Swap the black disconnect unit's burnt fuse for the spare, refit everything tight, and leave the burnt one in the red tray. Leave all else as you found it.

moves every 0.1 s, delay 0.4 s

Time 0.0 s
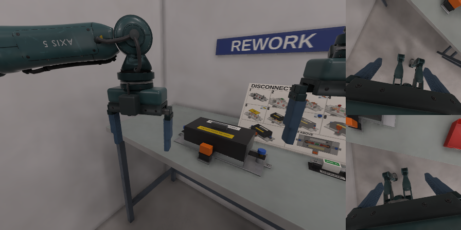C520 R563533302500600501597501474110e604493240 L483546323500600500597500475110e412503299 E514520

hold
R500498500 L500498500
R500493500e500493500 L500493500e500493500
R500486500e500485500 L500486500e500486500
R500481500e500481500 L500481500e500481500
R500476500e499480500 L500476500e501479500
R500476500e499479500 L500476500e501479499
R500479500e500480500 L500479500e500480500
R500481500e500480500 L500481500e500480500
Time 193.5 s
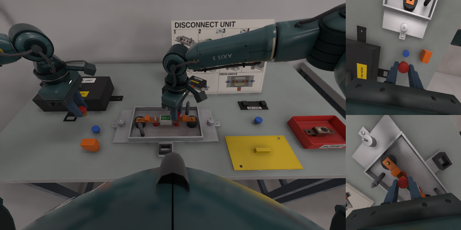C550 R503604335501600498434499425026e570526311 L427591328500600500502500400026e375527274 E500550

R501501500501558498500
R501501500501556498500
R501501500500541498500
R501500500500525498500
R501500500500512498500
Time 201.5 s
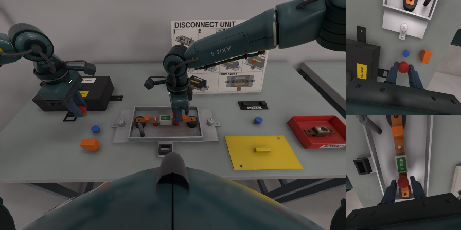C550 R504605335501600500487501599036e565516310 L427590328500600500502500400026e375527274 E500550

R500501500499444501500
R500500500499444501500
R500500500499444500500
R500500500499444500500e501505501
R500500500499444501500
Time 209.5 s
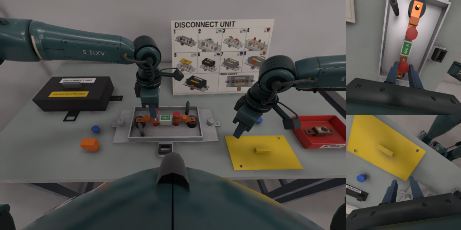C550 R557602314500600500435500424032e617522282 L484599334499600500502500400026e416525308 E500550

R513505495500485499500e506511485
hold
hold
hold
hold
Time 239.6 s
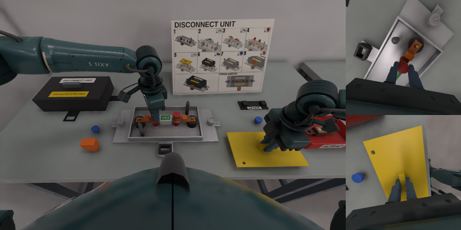C550 R576610306500600500500500400013e630534259 L484605334499600500484500599026e415533309 E500550

L499501500497557501500e503499501
L499500500498557501500
L499500500498557501500
L499500500498557501500
L499500500499555501500
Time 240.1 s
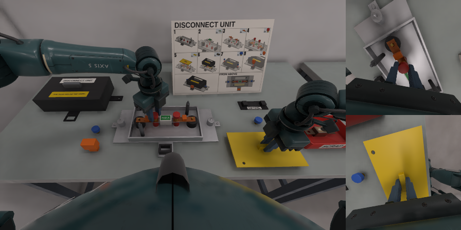C550 R576610306500600500500500400013e630534259 L484605334500600500580500560026e415534309 E500550

L499500500500542501500
L499501500500525501500
L499501500500513501500
hold
hold
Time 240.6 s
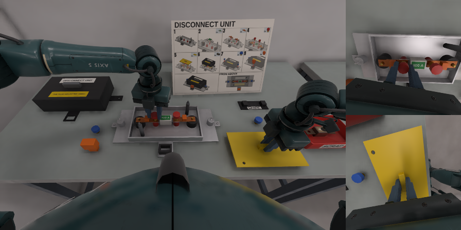C550 R576610306500600500500500400013e630534259 L484605334499600499596500471027e415535309 E500550

R490495503 L499501500500502500512
R478491507
R465486512
R455481516 L500498500500500501500
R448480519e468480550 L500489500500499501500
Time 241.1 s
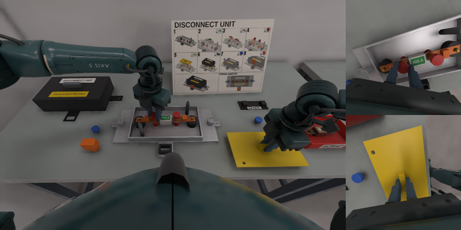C550 R575609306500600500500500400013e630534261 L484605334499600500587501450026e415535309 E500550

R445482520e460480550 L496480502500497500496
R444483520e457483545 L482479508500487499500
R443484519 L466481514500477499500
R443487520 L454484519500469500500e470490484
R442489520 L446485523501463500500e470490482
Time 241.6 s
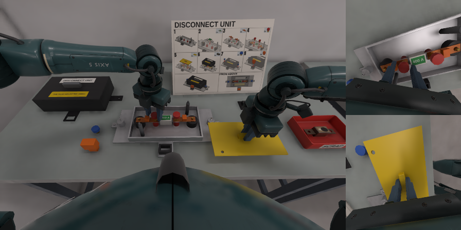C550 R552601314501600500500500400013e615525285 L484602334498600500587501450038e414533309 E500550

R442491520 L444487523501461500500
R442493520 L442489524501460500500
R446497519 L442492524500460500500
R451501518 L442493524500460500500
R463502514 L442495525501460500500
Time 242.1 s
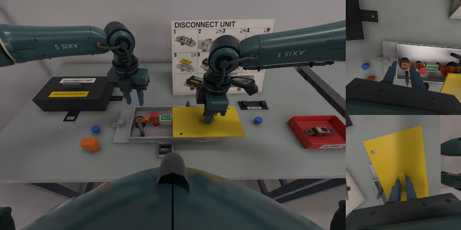C550 R520593325500600500500500400013e587521305 L461592344499600500600501501034e399528300 E500550

R477501509 L442497525501460501500
R490501505 L442500524500460501500e496501496
R498500502 L443502524500461500500e501500501
L446503523501463500500
L452504520501467501500
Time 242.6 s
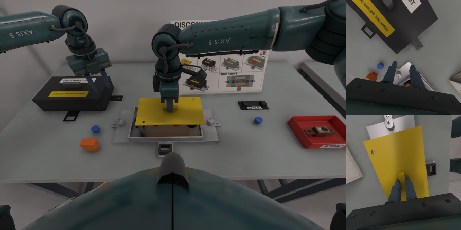C550 R495593334500600500500500400013e564523311 L429589358500600500571500571034e390529293 E500550

L465503515501476501500
L479502510501485500500
L490501506501493500500
L498501502500498501500
hold
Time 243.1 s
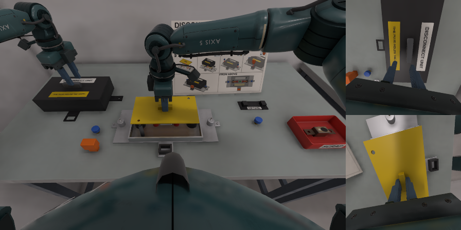C550 R493593335500600500500500400013e563524312 L401590370500600499509501600034e392531296 E500550

L500500500
hold
hold
hold
R500504500 L499508501
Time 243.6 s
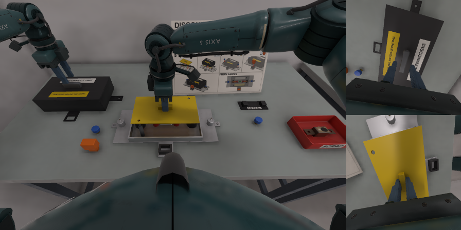C550 R493593335500600500500500400013e563524312 L397591372500600500499500600034e394532297 E500550

R499508500499500500500 L498516501
R499511500 L499519501
R500511500 L500517501
R500508500 L500512500
R500505500 L500506500
hold
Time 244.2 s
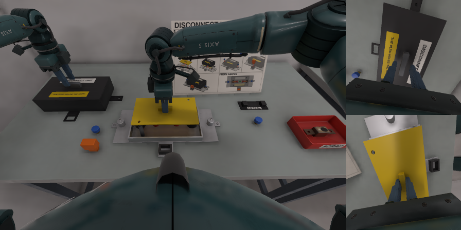C550 R493596335500600499500499400013e563526312 L396596372500600500500500600034e394534297 E500550

hold
L500501500500500500474
hold
L500500500
hold
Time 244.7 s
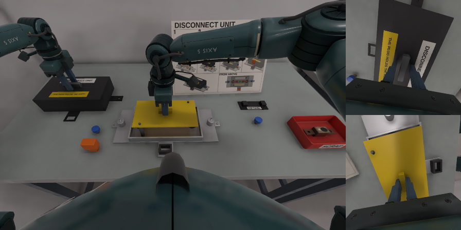C550 R493598335500600500500500400013e563527312 L396600372500600500500500600034e394536298 E500550

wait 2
L500499500
L500494500
L500488500
L501485501
L501486501
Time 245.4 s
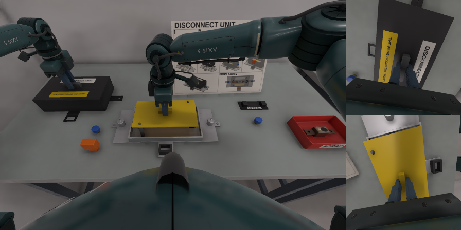C550 R493598335500600500500500400013e563527312 L396600372500600500500500600016e394536298 E500550

L500491500
L500496500
hold
hold
R500502500500500500519 L509495497
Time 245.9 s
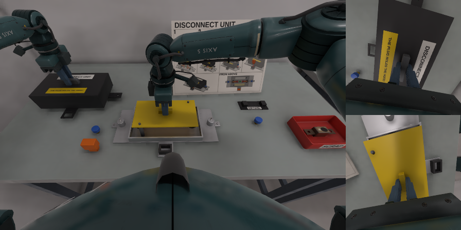C550 R493598335500600500500500400013e563527312 L396594372500600500500500600016e394534297 E500550

L519490493
R500501499 L531484488
R501498499 L541479484
R501490499 L547476482
R504482500500500501506 L549476482e500484496
R517483500500498500500 L551476481
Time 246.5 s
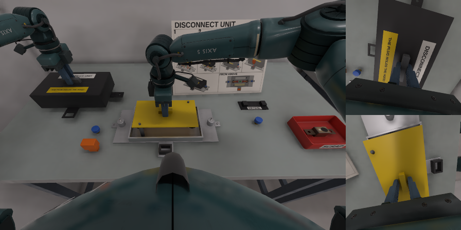C550 R493599335501600500500500400028e563527312 L400592371500600500500500600016e393532296 E500550

R533490500500496500500e529490494 L552478480
R548495501500494500500 L554481480
R557499501500493500500 L553485480
R560502501500493500500 L554488480
R560504501500493500500 L554490480e519489511
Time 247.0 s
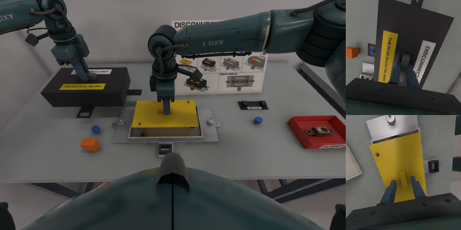C550 R499593335500600500502500400038e570523310 L428580360499600500499500600016e392523294 E500550

R560506501499493500500 L554493480e522489512
R561509501499492500500 L555496479e526492514
R559511501500492500500 L555498479e529493514
R558513501500493499500 L554499480e531492513
R558515501500493499500 L552501480
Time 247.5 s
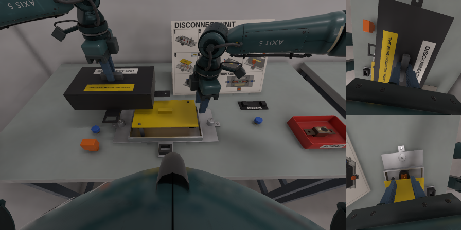C550 R526593335500600500514500401038e593523302 L454574350499600500499500600016e399519298 E500550

R557517501500493500500 L547506482
R554517501500494500500 L534517487
R549516501500494499500e516506479 L519526493
R536512501500496499500 L507526497
R523508501500497500500 L502519499
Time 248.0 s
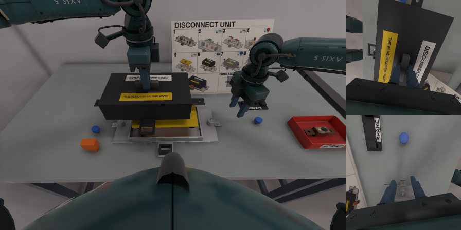C550 R560599336500600500528500404038e614528287 L484573338499600500499500600016e416515306 E500550

R511504500 L500509500
hold
hold
hold
hold
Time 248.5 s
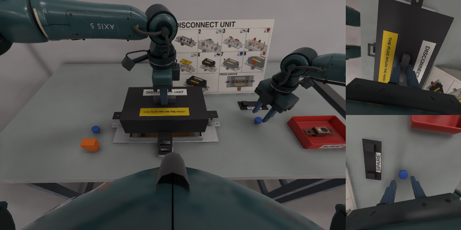C550 R582607336500600500537500407038e623532276 L494585334500600499500501600016e423520309 E500550

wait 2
R501508501500501500500 L500502499
R501516501 L500506499
R500518501 L500508500
R500516501 L500508500
R500511500 L500507500
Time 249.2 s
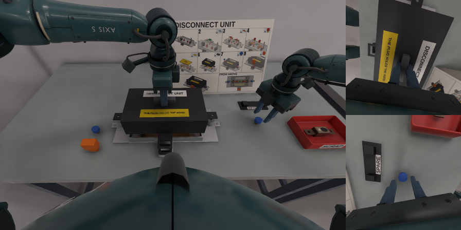C550 R583608336500600500537500407038e623533276 L494586334500600500500500600016e423521310 E500550

R500506499500500500478 L501507500
L501505500
R500501500 L500503499
hold
hold
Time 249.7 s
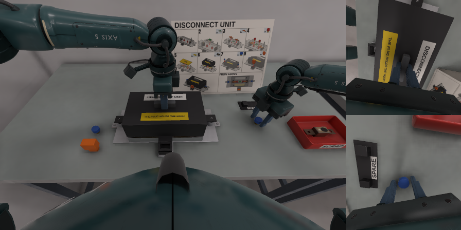C550 R583616336500600499536499407037e622536277 L494591334500600499500501600016e423523310 E500550

L500500500
R500499500
R500494500
R500489500
R500487500
R500489500
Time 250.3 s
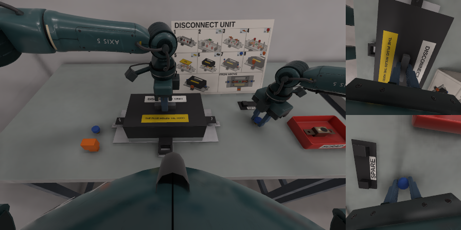C550 R583616337500600499536499407026e622536277 L494592334500600500500500600016e423524310 E500550

R500493500
R500498500
hold
hold
R493497500500492500500 L500501500500500500518
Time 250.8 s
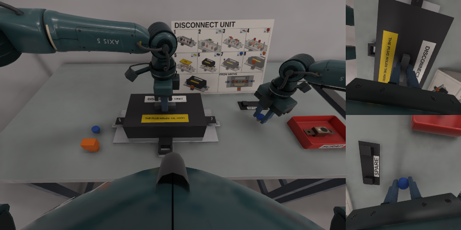C550 R583611337500600500536500407026e623534276 L494592334500600500500500600016e423524310 E500550

R485494499500482500500
R475491499500470500500e492493511
R468488499500461500500e489492515 L500499500
R464488499500456500500e488494516 L499490500
R463490498500454501500e486495517 L498482500500499500504
R462491498500453501500e483496519 L489480499500492500500
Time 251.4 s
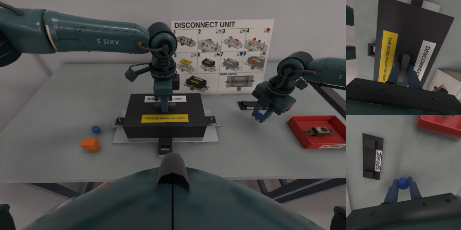C550 R580609336500600499548500412026e622534277 L494592334500600500500500600026e423524310 E500550

R462493498500453500500e481495520 L477485497500482500500
R461495498499452500500 L462493495500471500500
R461497498499452500500 L450501493500462500500
R464500498500455501500 L445506493500457500500e454499476
R468501499500460501500 L443510492500456500500e455500472
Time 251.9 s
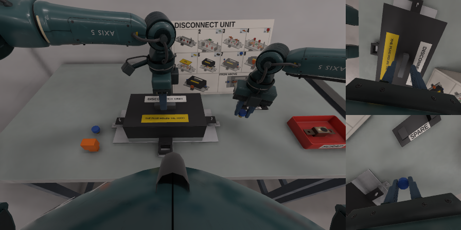C550 R559603336500600500599500485026e612530289 L490585333500600500491500600038e418520308 E500550

R475500499500469501500 L443513492500455500500e456504469
R483500499500480500500 L444516493500456500500e461508469
R493501500500490500500 L448524493500460500500
L451531493500462501500
R500500500 L457532494499466501500
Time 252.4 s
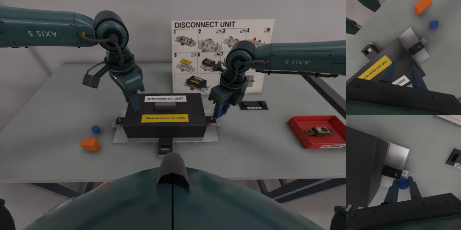C550 R541602335500600499582500558026e603530297 L465587330500600500431500573038e398519298 E500550

L463528495500471500500
L472522496500479500500
L482514497500487500500
L492506499500494501500
hold
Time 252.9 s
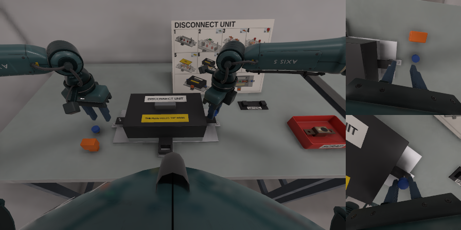C550 R536602335500600499569501572026e600530299 L438600327500600500400500506038e380526282 E500550

hold
L500500500500500500500
hold
hold
hold
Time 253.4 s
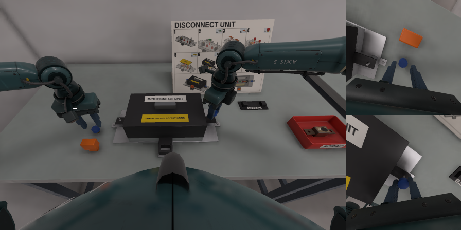C550 R536602335500600499569501572026e600530299 L429607326500600500401500483038e376530277 E500550

R500504501500495500500 L500508501
R501507502500491500500 L500516502500499500500
R501508501500494500500 L500518501e503502505
R500508500501498500500e499502501 L500516500
R500507500e497500502 L500511500
R500505500 L500506500
L500503500
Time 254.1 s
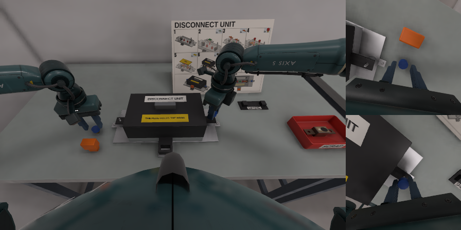C550 R536604335500600499564501577026e600531300 L429610326500600500402500482038e377531278 E500550

R500503500
hold
L500500500500500500479
hold
hold
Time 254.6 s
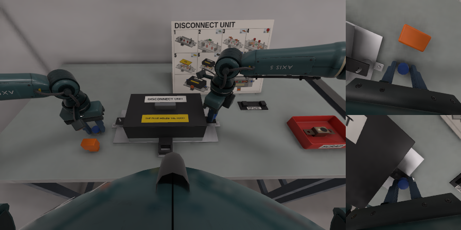C550 R537607335501600500563500578026e599531300 L429616326500600500402500482038e378532280 E500550

hold
L500499501
L500494501
L500489500
L501488500
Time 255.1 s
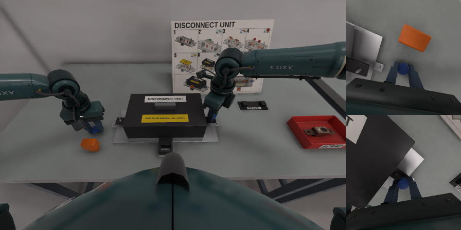C550 R537607335501600500563500578026e599531300 L429616326500600500402500482026e378532280 E500550

L501489500
L500493501
hold
hold
L500501500
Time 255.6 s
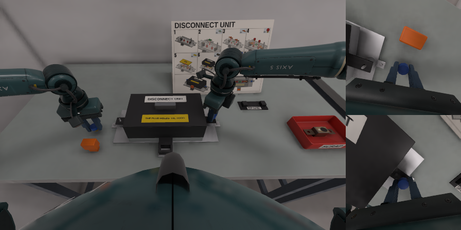C550 R537607335501600500563500578026e599531300 L429612326500600500402500482026e377531279 E500550

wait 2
L506497503500486500500
L513493505500470500500
L519490507499458500500
L523488508500451500500
L525487508500447500500e516491518
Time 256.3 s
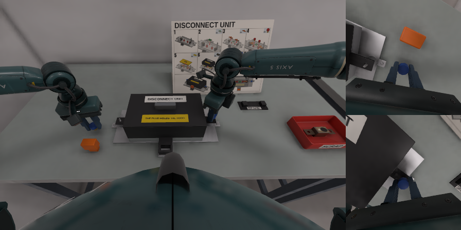C550 R537607335501600500563500578026e599531300 L429611326500600500402500482026e377530278 E500550

L525488508500447500500e518488518
L524491509500447500500
L523495509500448501500
L519499507500457500500
L514501505500470500500
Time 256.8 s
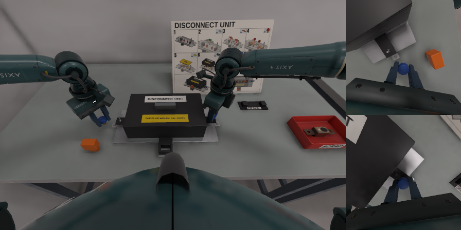C550 R537607335501600500563500578026e599531300 L441604330500600499453500412026e385526288 E500550

L507502503500483500500
L502501501
hold
hold
hold
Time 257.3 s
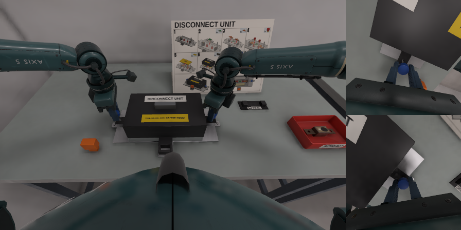C550 R537606335501600500563500578026e599531300 L451602333500600499524499403026e391524294 E500550

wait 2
L500503501
L499507502
L499509502
L500509501
L501507500
L500505500
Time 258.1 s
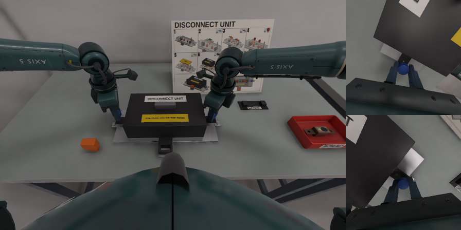C550 R537606335501600500563500578026e599531300 L451603334500600499529499404026e392525294 E500550

L500503501
hold
hold
R500503500499525500500 L500503501500524500500e500499500
R500503500500549500500 L500503501500549500500
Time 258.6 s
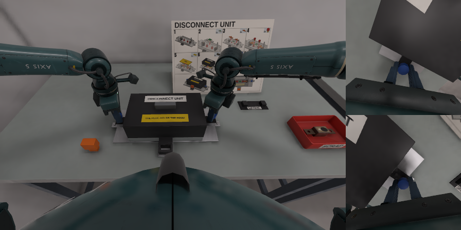C550 R536606336501600500563500578026e599531300 L451606334499600499529499404026e392526295 E500550

R500503500500558500500 L500503501500558500500
R500503500500560500500e498499501 L500503501499560499500
R500503500500559499500 L500503501499559499500
R500503500500559499500 L500503501499559500500e501501501
R500503500500559499500 L500503501499559500500
R500503500500560499500 L500503501499560500500
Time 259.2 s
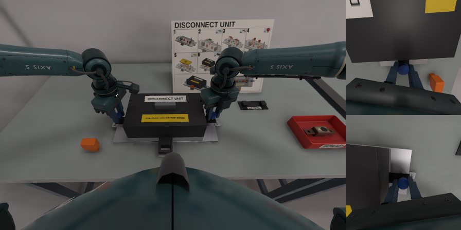C550 R536606336500600500600500509026e599531300 L451606334499600500451499413026e392527295 E500550

R500503500500559499500e498498501 L500503501499559500500
R500502500500559499500 L501503502499559500500
R500502500500559499500 L501503502499559500500e502500502
R500502500500560499500 L501503502499560500500
R500502500500560499500 L501503501500560499500
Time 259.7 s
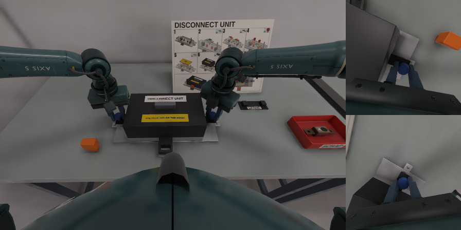C550 R536606336500600500561500421026e599531300 L451606334500600500400500494026e392528295 E500550

R500502500500559499500e497495501 L501503501500559499500
R500502500500559499500 L501503501499560499500
R501502500500558499500 L501502501499559499500e501502501
R500502500500559499500 L501502501499559499500
R500502500500560499500 L501502501498560500500
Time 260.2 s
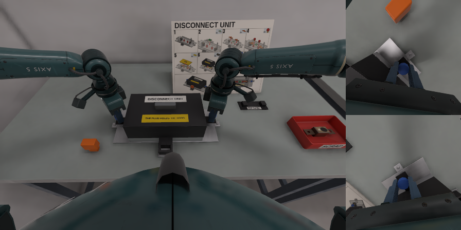C550 R536607336500600500446500416026e599529300 L451607334499600500460500592026e391529295 E500550

R500502500500559499500 L501502501498559500500e502502502
R500502500500558499500 L501502501498559500500
R500502499500559499500e497495501 L501502500499560500500
R500502499500556499500 L501502500499557500500
R500502500499542499500 L501502500499542500500e503498502
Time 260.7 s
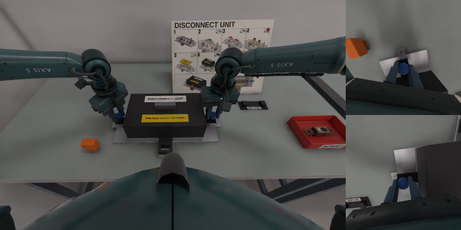C550 R536607336500600500401500510026e598528300 L451607334499600500564500577026e391530295 E500550

R500502500499525499500 L501502500499525500500
R500502500499512499500 L501502500499512500500
hold
hold
R500502500499500499510 L501502500499501500510
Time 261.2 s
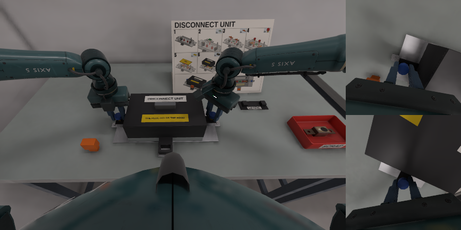C550 R536606336500600500440500580026e598527300 L451606334500600500600500505026e391530294 E500550

hold
hold
hold
R500499499500495500500 L500499500500496500500
R500499500500475500500 L500500500500475500500
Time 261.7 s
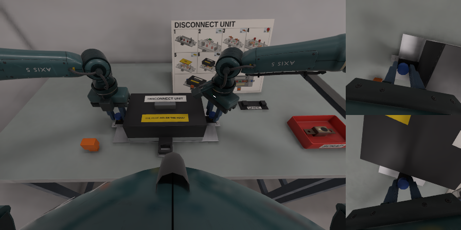C550 R536607336500600500446500584031e598526300 L451607334500600499600500498035e391530294 E500550

R500500500500453500500 L500500500500453501500
R500500500500443501500e500501500 L499500500501443501500
R500500500499442501500 L500500500501442500500
R500500500499441500500 L500500500501441500500e499497499
R500500500500441500500 L500500500500441500500
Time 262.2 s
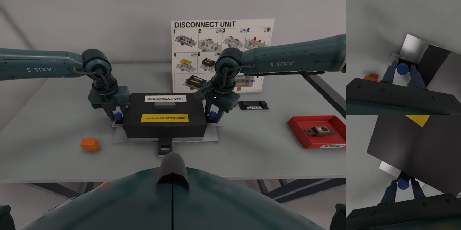C550 R536607335501600500426501567036e598527300 L451607334500600499597501524036e391530295 E500550

R500501500500442501500 L500500500500442500500
R500501500499442501500 L500501500501441500500e502498501
R500500500500441500500e500500500 L500500500501441501500
R500500500500440501500 L500500500500441500500
R500500500499441501500 L499500500500442500500
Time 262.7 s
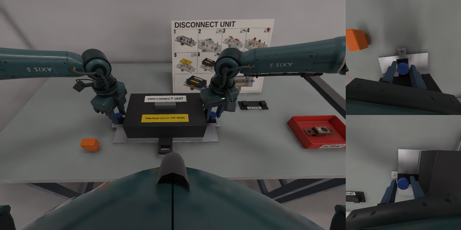C550 R536607335501600500407501463036e598528300 L451607334500600499522501597036e391529295 E500550

R500500500499442500500 L500500500501442501500
R500500500500442500500e500499500 L500500500501442501500e502497501
R500500500500442501500 L500500500501442500500
R500500500499442501500 L500500500501441500500
R500500500499442500500 L500500500500441500500e500499500
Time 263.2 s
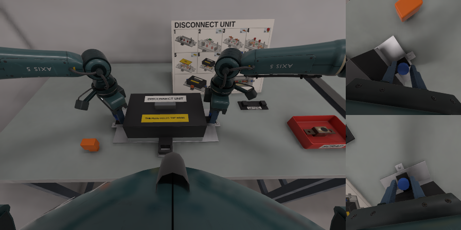C550 R536607335501600499492499400036e599530300 L451607334500600499422500563036e391529295 E500550

R500500500500441500500 L500500500500442500500
R499500500500442501500e500500500 L500500500500442500500e502496501
R500500500499441501500 L500500500500441501500
R500500500499442500500 L500500500501442501500
R500501500500442500500 L500501500501442500500
